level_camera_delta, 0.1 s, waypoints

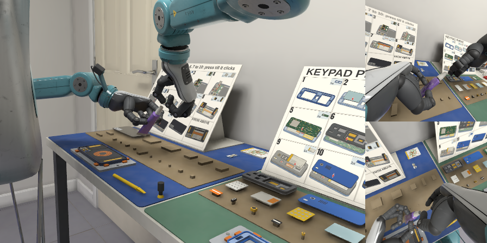R -40 103 694, -53 67 52, 72 68 -14, 8, tips 18 31 106, 18 64 108, 6 43 74. L -73 152 731, 53 54 -66, -78 0 -63, 7, tips 18 -30 107, 19 -61 108, 6 -45 63. Base. Camera 252, 1 19 98, 100 -4 0

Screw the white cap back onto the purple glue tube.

R494503506487511503501t500500500i500500500m500500500 L500500500501500500493t501487495i503517487m500501501 B500500500
